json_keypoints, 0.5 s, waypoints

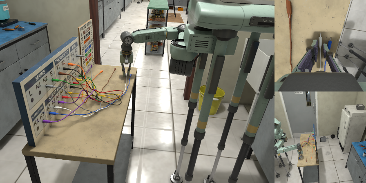R 540 -290 805, 2 -14 -99, -99 -14 0, 15. Base. Camera 364 1019 1410, 6 -87 -49, -99 -10 4
{"arm": {"points": [538.4, -273.6, 923.8, 557.8, -287.9, 804.9, 522.7, -292.8, 805.1]}, "base": [0.0, 0.0, 0.000]}

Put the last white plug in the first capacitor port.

{"arm": {"points": [538.6, -273.3, 918.5, 550.7, -288.7, 799.7, 530.5, -291.5, 799.8]}, "base": [0.2, 0.0, -0.001]}
